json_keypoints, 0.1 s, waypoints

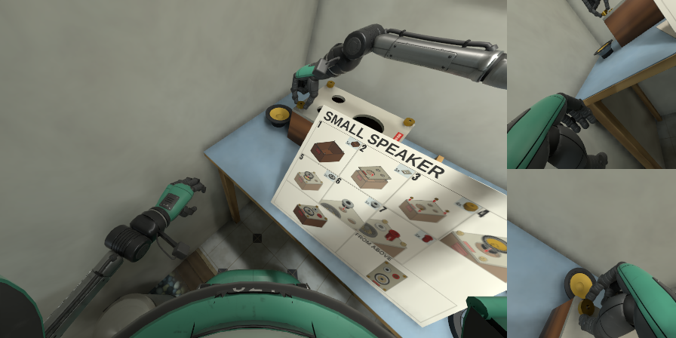R 621 -156 155, 0 0 -100, 77 64 0, 11, tips 14 28 124, 17 63 126, 7 45 69, -10 42 62, -21 40 56. L 369 166 -6, 39 -15 -91, -84 35 -41, 46, tips 15 -17 124, 21 -77 125, 4 -77 125, -13 -77 121, -27 -79 109. Base. Head 0 50. Camera 122 -10 526, 56 1 -83, 0 -100 -1
{"right": {"points": [621.0, -155.3, 275.4, 608.5, -165.9, 155.5, 632.8, -145.9, 155.3], "thumb": [14.2, 27.6, 124.3], "index": [17.4, 62.9, 125.8], "middle": [6.8, 45.3, 69.4], "ring": [-9.7, 41.9, 62.1], "little": [-21.0, 40.3, 56.1]}, "left": {"points": [322.8, 183.5, 103.7, 341.5, 177.3, -19.2, 396.7, 154.5, 7.9], "thumb": [15.2, -16.8, 124.2], "index": [21.1, -77.3, 124.9], "middle": [3.9, -77.2, 125.5], "ring": [-12.6, -77.2, 121.5], "little": [-27.3, -79.3, 109.4]}, "base": [0.0, 0.0, 0.000], "head": [-0.002, 0.872]}

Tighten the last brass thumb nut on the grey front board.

{"right": {"points": [620.8, -154.4, 276.0, 606.1, -168.2, 156.2, 635.1, -144.3, 155.8], "thumb": [16.8, 23.3, 123.2], "index": [15.3, 67.0, 125.0], "middle": [6.8, 45.2, 69.4], "ring": [-9.7, 41.9, 61.4], "little": [-21.3, 40.4, 55.2]}, "left": {"points": [322.6, 184.5, 102.7, 341.4, 177.9, -20.1, 396.4, 154.2, 7.2], "thumb": [15.2, -16.6, 124.2], "index": [21.2, -78.0, 125.7], "middle": [4.4, -77.6, 125.4], "ring": [-12.6, -77.3, 121.4], "little": [-27.8, -79.0, 109.0]}, "head": [-0.005, 0.865]}
